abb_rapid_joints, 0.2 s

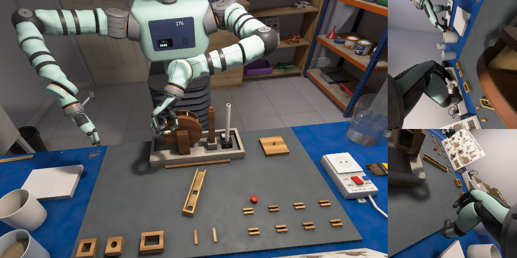R joints 96 84 -115 108 97 -20 12, 499 -300 150, 0 0 -100, 82 57 0, 21, tips 13 16 91, 14 62 91, 5 37 62. L joints 86 36 -79 100 54 -62 33, 552 -38 205, 58 17 -80, -30 95 -2, 9, tips 14 -23 90, 15 -54 92, 5 -37 57. Torso joints 252. Base. Camera 1053 46 650, -75 0 -66, 7 100 -7
T_ROB_R: MoveAbsJ [96.3,83.6,-115.1,107.7,96.8,-20.4,11.9], vmax, fine, tool0;
T_ROB_R: g_MoveTo 20.9;
T_ROB_R: Set_thumb [13.3,15.9,90.8];
T_ROB_R: Set_index [13.6,62.3,91.5];
T_ROB_R: Set_middle [5.2,36.6,62.1];
T_ROB_L: MoveAbsJ [86.3,35.8,-79.3,100.1,54.1,-61.5,33.1], vmax, fine, tool0;
T_ROB_L: g_MoveTo 9.5;
T_ROB_L: Set_thumb [14.4,-23.4,90.4];
T_ROB_L: Set_index [14.5,-54.4,91.6];
T_ROB_L: Set_middle [5.1,-36.7,56.8];
Set_torso [251.9];
Set_base [0.0,0.0,0.0];

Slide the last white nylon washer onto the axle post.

T_ROB_R: MoveAbsJ [96.0,83.4,-115.2,107.5,96.7,-20.1,11.9], vmax, fine, tool0;
T_ROB_R: g_MoveTo 21.1;
T_ROB_R: Set_thumb [13.3,15.9,90.7];
T_ROB_R: Set_middle [5.2,36.6,62.2];
T_ROB_L: MoveAbsJ [85.1,32.1,-80.8,107.8,45.8,-72.6,42.5], vmax, fine, tool0;
T_ROB_L: g_MoveTo 6.2;
T_ROB_L: Set_thumb [14.4,-25.5,89.4];
T_ROB_L: Set_index [14.5,-52.4,90.7];
T_ROB_L: Set_middle [5.1,-36.7,56.9];
Set_torso [253.5];
